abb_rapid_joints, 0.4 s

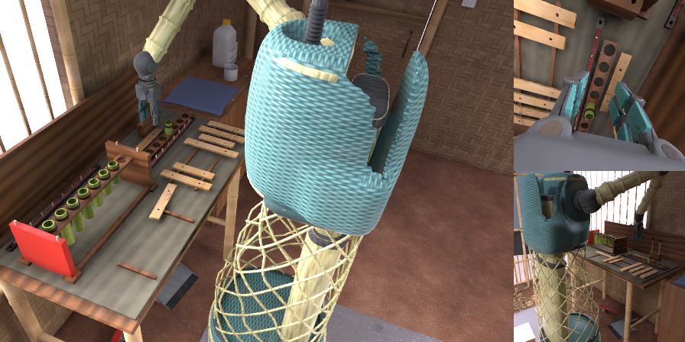R joints 122 30 29 115 104 42 -24, 651 -193 197, 0 -1 -100, 100 -4 0, 47. Torso joints 829. Base. Camera -58 1007 1084, 16 -75 -64, -95 -28 10
MoveAbsJ [122.3,30.4,29.5,115.3,103.8,42.5,-24.2], vmax, fine, tool0;
g_MoveTo 46.8;
Set_torso [828.5];
Set_base [0.0,0.0,0.0];

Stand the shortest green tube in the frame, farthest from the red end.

MoveAbsJ [122.5,38.9,23.8,113.6,101.1,42.1,-32.8], vmax, fine, tool0;
Set_torso [827.7];
